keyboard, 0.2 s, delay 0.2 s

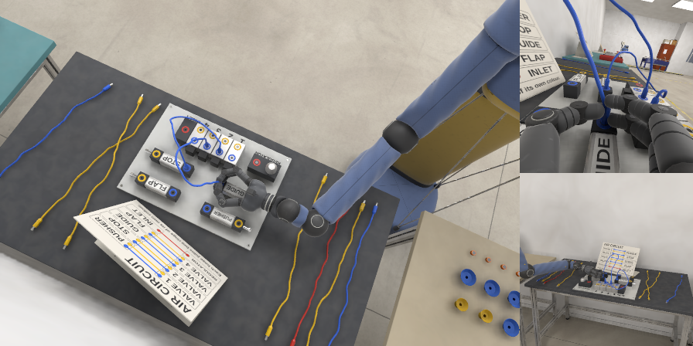R -23 1177 371, -89 19 42, 41 -10 91, 1, tips 0 -14 157, 15 6 161, -15 13 159. Base. Camera 1251, 10 94 32, 99 -10 0

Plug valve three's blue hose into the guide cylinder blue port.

> f3 x1
